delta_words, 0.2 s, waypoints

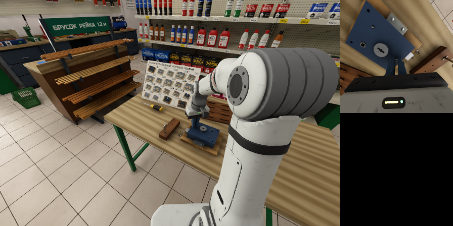R 137 490 489, 0 100 0, -97 0 -26, 7. Base. Camera 563, 0 64 77, 100 0 0

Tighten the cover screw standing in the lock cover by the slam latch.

R right 0 tipaway 0 open 8 B500500500
